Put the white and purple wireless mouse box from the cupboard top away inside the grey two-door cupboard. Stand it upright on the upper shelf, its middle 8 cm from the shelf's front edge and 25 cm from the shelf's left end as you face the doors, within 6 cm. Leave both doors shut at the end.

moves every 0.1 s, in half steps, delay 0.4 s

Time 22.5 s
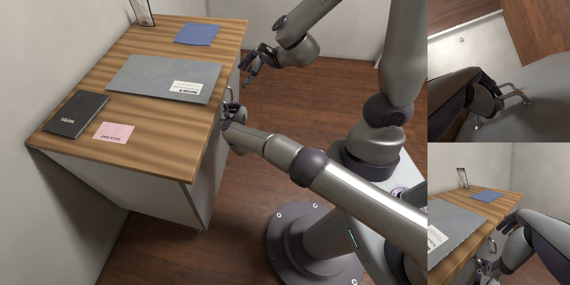C556 R515631408443582501502499600084t516501637i527602638m506602637r484602634 L497680408439532572424500435000t516453634i523438638m505441637r488445634

Lt500500501i500499500m500497500r499494500
L501500498t500499500i500498500m500497500r499494500
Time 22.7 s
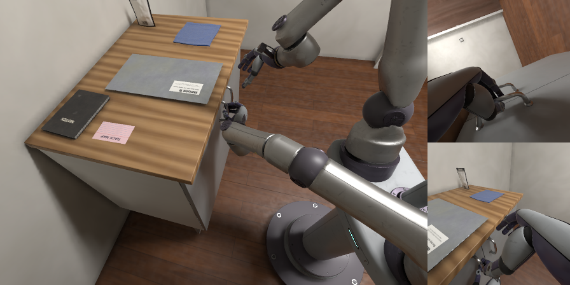C556 R515631408443582501502499600084t516501637i527602638m506602637r484602634 L498680408439532572424500435009t516459635i524432638m506434637r487438634

L509496489t500503500i500495500m500495500r499494500
L519492479
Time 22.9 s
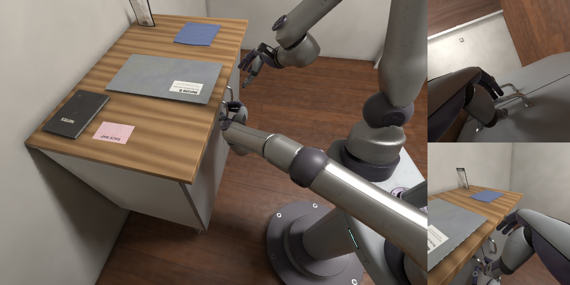C556 R515631408443582501502499600084t516501637i527602638m506602637r484602634 L498680408439532572424500435033t516474636i525424638m506426638r486428634

L532488467m500497500
L544486462r500499500
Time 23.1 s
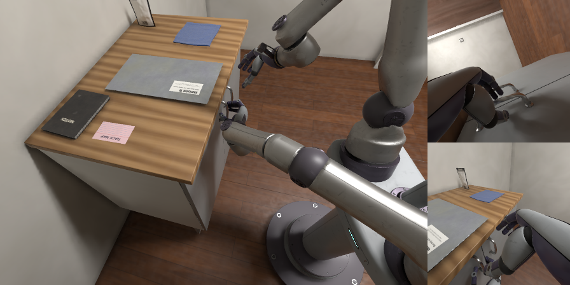C556 R515631408443582501502499600084t516501637i527602638m505602637r484602634 L498680408439532572424500435036t516476637i525423638m506424638r486424634

L550488461
L553492467
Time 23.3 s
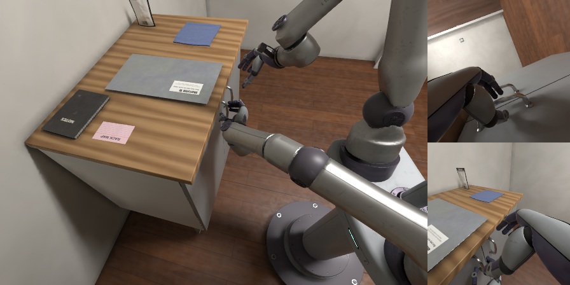C556 R515631408443582501502499600084t516501637i527602638m506602637r484602634 L499680407439532572424500435038t516476637i525421638m505421638r486420634

L542494476
L529496485
